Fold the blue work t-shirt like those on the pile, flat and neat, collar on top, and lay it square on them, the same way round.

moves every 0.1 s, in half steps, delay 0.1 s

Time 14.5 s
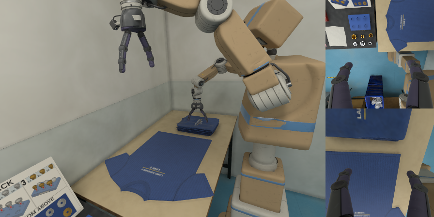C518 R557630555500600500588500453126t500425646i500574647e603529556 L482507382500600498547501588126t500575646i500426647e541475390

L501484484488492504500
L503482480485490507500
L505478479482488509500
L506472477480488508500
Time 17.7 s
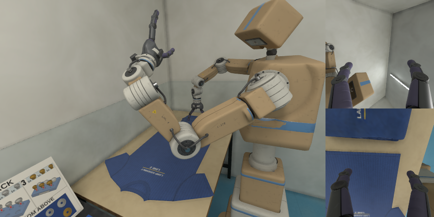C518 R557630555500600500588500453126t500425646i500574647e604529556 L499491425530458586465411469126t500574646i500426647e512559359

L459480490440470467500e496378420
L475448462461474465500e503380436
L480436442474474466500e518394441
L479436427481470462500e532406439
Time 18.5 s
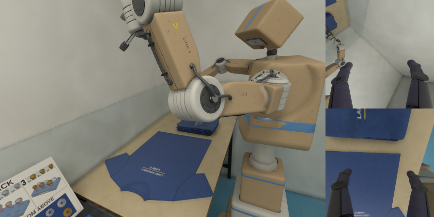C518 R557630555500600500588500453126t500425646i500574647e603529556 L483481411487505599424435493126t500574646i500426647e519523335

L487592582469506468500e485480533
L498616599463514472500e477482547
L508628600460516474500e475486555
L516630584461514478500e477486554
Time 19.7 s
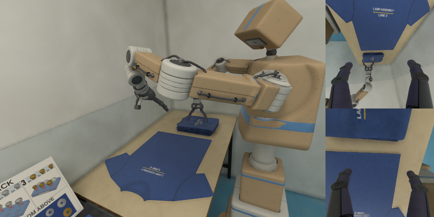C518 R557630555500600500588500453126t500425646i500574647e604529556 L483565443515579559406493534126t500574646i500426647e510517361

L500640468461502510500e490520541
L502626463464504511500e492520542
L504616457466506512500e493524540
L503600454471506511500e495522534
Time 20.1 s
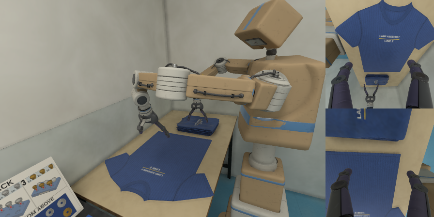C518 R557630555500600500588500453126t500425646i500574647e604529556 L482597436512593535407498538126t500575646i500426647e508521369

L505586455475504511500e497518528
L506574458477506511500e497516527
L505562460480506510500e497522527
L506554464483506507500e498518525
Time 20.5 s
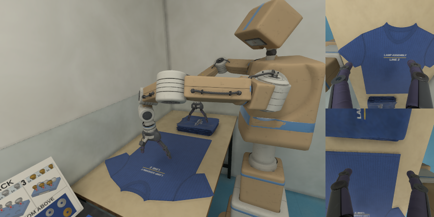C518 R557630555500600500588500453126t500425646i500574647e604529556 L482617426505599515409499542126t500574646i500426647e507525374

L505542468485506506500
L505532472487504506500
L505522479490504505500
L503516484
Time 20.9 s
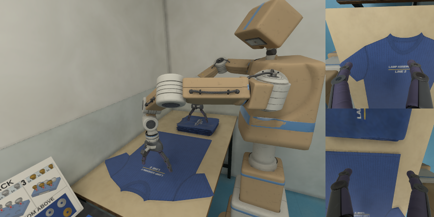C518 R557630555500600500588500453126t500425646i500574647e604529556 L483628419501600503411500546126t500574646i500426647e506528377

L503508491497502501500
hold
hold
hold
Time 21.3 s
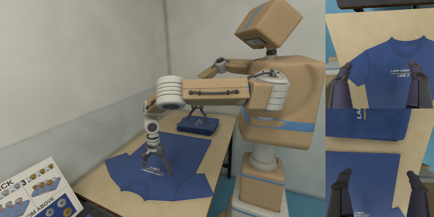C518 R557630555500600500588500453126t500425646i500574647e604529556 L483630417500600500412500548126t500574646i500426647e506530377

hold
L503496499
L505494498
L505494498
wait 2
R503498499t500509500i500491500 L503498499t500491500i500510500
R503500499t500512500i500488500 L503500499t500488500i500512500
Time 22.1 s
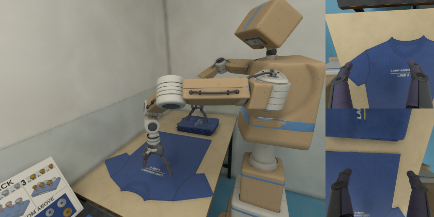C518 R557630555500600500588500453126t500425646i500574647e604529556 L483630417500600500412500548126t500574646i500426647e506529377

R503504499t500511500i500489500e496516499 L503504499t500489500i500511500
R503508499t500508499i500490499e497522501 L503508499t500492499i500510499
R504512499t500507500i500489500 L503512499t500493500i500511500
R504516499t500506500i500489500 L503516499t500494500i500511500
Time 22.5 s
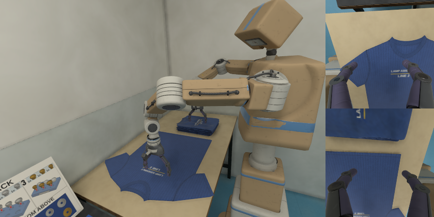C518 R557632555500600500588500453102t500440646i500559647e604532556 L483632417500600500412500548102t500560646i500442647e506531377

R503520499t500506500i500488500 L504520499t500494500i500512500
R503520499t500507500i500489500 L504522499t500493500i500512500
R503524499t500507500i500489500 L503522499t500493500i500512500
R503526499t500508500i500488500 L503526499t500492500i500512500
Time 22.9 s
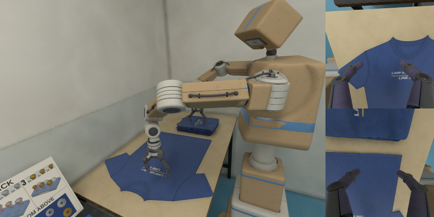C518 R558637555500600500588500453081t500448646i500545647e603536556 L483637417500600500412500548080t500552646i500455647e506535379

R503528499t500508500i500488500 L502528501t500492500i500511500
R503528499t500508500i500495500 L503528499t500492500i500505500
R504532499t500508500i500495500 L503530499t500492500i500504500
R504532499t500509500 L503532499t500490500
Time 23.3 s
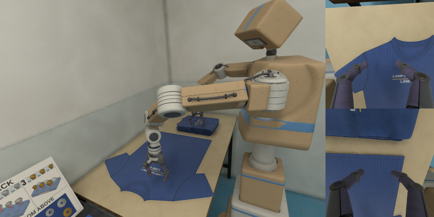C518 R557643555500600500588499453062t500456646i500534647e602539555 L483643417500600500412500548061t500544646i500466647e506538380

R503532499t500502500i500494499 L503532499t500498500i500507499
R503532499t500509498i500483496 L503532499t500491498i500518496
R503530499t500503499i500496499 L504530499t500497499i500504499
R503530499t500512498i500489497e494534487 L504530499t500488498i500511497e506534513
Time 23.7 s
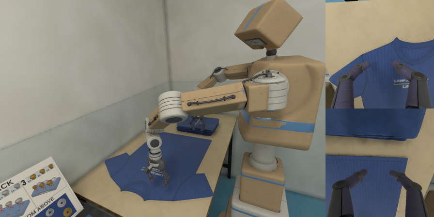C518 R558651555500600499588499453042t500466645i500524645e600546552 L483651417500600500412500548041t500534645i500476645e507545383

R503528499t500500501i500509502e494534485 L503528499t500500501i500490502e508538509
R503526499 L503528499
R503524499 L503524499
R504524499 L503522499
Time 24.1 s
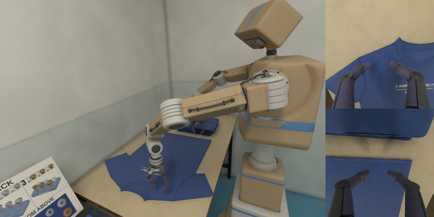C518 R558657555500600499588499453042t500469646i500527646e600551551 L483657417500600500412500548042t500531646i500473646e508550384

R502518501 L503518499
R503514499 L503516499
R503512499 L503512499
R503510499 L504510499
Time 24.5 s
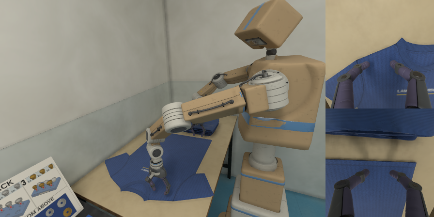C518 R558663555500600500588500453048t500467646i500531647e598555548 L483663417500600500412500548048t500532646i500468647e510555386

R503504499 L503504499
R504502499 L503502499
hold
hold
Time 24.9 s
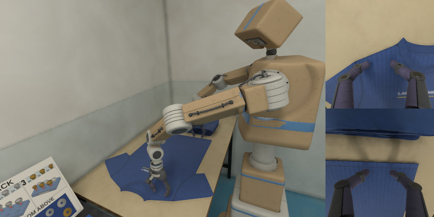C518 R558664556500600500588500453048t500467646i500531647e598556548 L483664417500600500412500548048t500532646i500468647e510556387

hold
R503498497 L503498499
R503502497 L503502499
R503506499 L503506497
R503508499 L505508498
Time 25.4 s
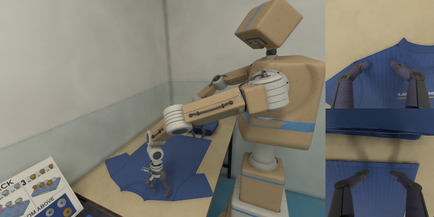C518 R558665555500600500588500453048t500467646i500531647e598557547 L483665417500600500412500548048t500532646i500468647e510556387

R503510499 L504510499
R503510499 L503510499
R503508499e498520487 L503508499
R503504499 L503504499
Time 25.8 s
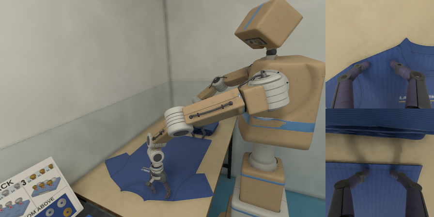C518 R558668555500600500588500453048t500467646i500531647e597559545 L483668417500600500412500548048t500532646i500468647e511559388

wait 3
Ri500501500
Rt500505500i500495500 L503498499t500495500i500505500
R505500498
Rt500505500 Lt500495500
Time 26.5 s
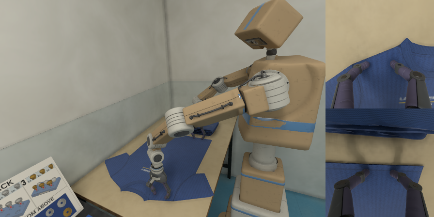C518 R557669556500600500588500453045t500469646i500531646e598561545 L483669417500600500412500548045t500531646i500469647e512560389

Rt500505500i500495500 Lt500495500i500505500
Rt500505500i500495500 Lt500495500i500505500
Rt500505500i500495500 Lt500495500i500505500
Rt500505500i500495500 Lt500495500i500505500
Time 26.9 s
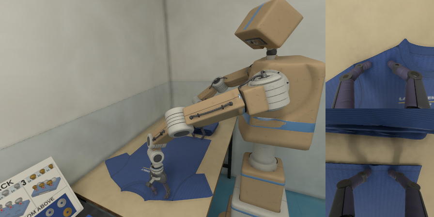C518 R557669555500600500588500453037t500473646i500527646e598561545 L483669417500600500412500548037t500526646i500473647e512560389

Rt500505500i500495500 Lt500495500i500505500
Rt500505500i500495500 Lt500494500i500505500
Rt500506500i500495500 L503500497t500494500i500505500
Rt500506500i500495500 Lt500494500i500505500
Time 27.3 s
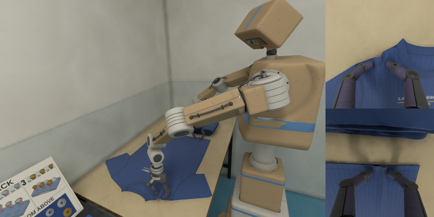C518 R557669555500600500588500453029t500477646i500522646e598561545 L483669417500600500412500548027t500522646i500478647e512559389

Rt500506500i500495500 Lt500494500i500505500
Rt500506499i500495500 Lt500494500i500505500
Rt500506499i500495500 Lt500494500i500505500
Rt500506500i500495500 Lt500493499i500505500
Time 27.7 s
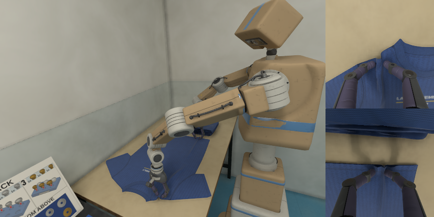C518 R557668556500600500588500453019t500482646i500518647e598561545 L483669418500600500412500548017t500516647i500483647e512559389

Rt500505500i500495500 Lt500493499i500506500
Rt500505500i500495500 Lt500493500i500506500
Rt500506500i500495500 Lt500494500i500506500
Rt500506500i500494500 Lt500499499i500507499
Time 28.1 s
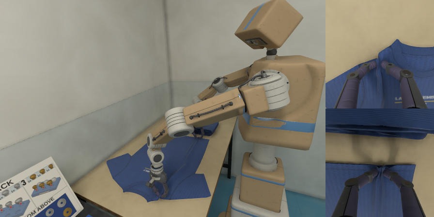C518 R557668555500600500588500453010t500488646i500514647e598561545 L483669417500600500412500548007t500510647i500487647e512559389

Rt500504500i500494500 Li500508499
Rt500500499i500496499 Li500508499
Rt500511495i500485493 Lt500492497i500509496
Rt500520490i500473485 Lt500483493i500520489
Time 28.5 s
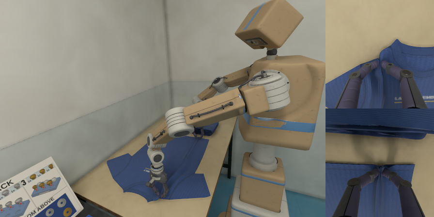C518 R558668555500600500588500453005t500490647i500512647e598561545 L483669417500600500412500548004t500511646i500491648e512560389

Rt500526486i500465478 Lt500475487i500531480
Ri500466479 Lt500475486i500533478
hold
hold
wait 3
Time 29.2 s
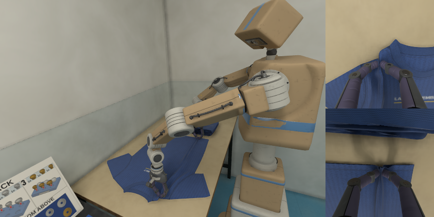C518 R557669555500600500588500453001t500493646i500511647e598561545 L483669417500600500412500548001t500509646i500491647e512560389

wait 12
R504496499 L505494498
R505490498 L505490498
R507480498 L505480498
R507470498 L506470496
R507460498 L506460496
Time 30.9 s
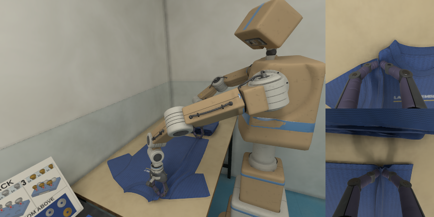C518 R558667555500600500588500453001t500493646i500511647e599559547 L483667417500600500412500548001t500509646i500491647e511558387

R508454496 L506454496
R508450496 L507450498
R506444496 L508444496
R508440496 L508440494
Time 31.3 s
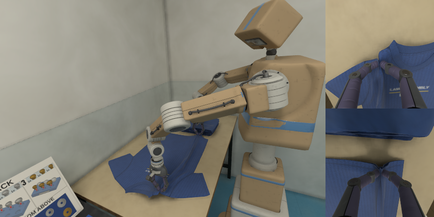C518 R559658555500600500588500453001t500493646i500511647e601552552 L484658417500600500412500548001t500509646i500491647e508551383

R508440496 L508440496
R508440496 L506442496
R508442496 L506442496
R507448498 L508448496
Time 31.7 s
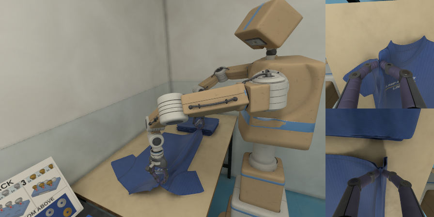C518 R560644554500600500588500453001t500493646i500511647e606542557 L485644416500600500412500548001t500509646i500491647e506540376

R507454498 L506452496
R506462496 L505460498
R503466497 L505466498
R504476499 L505478498
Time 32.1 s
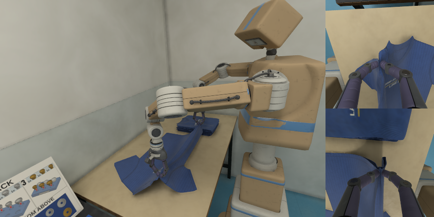C518 R560636554500600500588500453001t500493646i500511647e607538559 L486635416500600500412500548001t500509646i500491647e506536374

R503484499 L503486499
R503492497 L503492499
hold
hold
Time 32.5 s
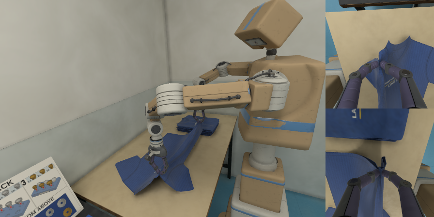C518 R560632554500600500588500453001t500493646i500511647e608536559 L486632416500600500412500548001t500509646i500491647e506534373

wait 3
R504498499
hold
hold
R503498499
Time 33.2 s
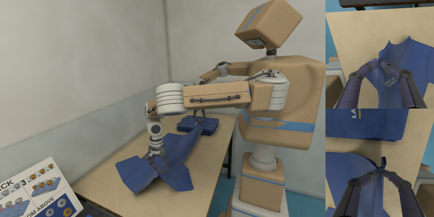C518 R561633554500600500588500453001t500493646i500511647e608536559 L486632416500600500412500548001t500509646i500491647e506534373

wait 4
R503490499e495500496 L503490499e499498504
R503476499e499494497 L503476499e499494502
R503460499e501484498 L503460499e501486498
R503450499e501478498 L503450497e501480498
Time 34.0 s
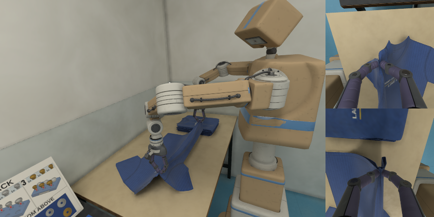C518 R561630554500600500588500453001t500493646i500511647e608535559 L486630416500600500412500548001t500509646i500491647e506533373

R504446499e501474498 L503446497e501478498
R504446499e499472497 L503444499e502476501
R503454499e497476497 L503454499e501478504
R503466499e496484494 L503466499e502486505
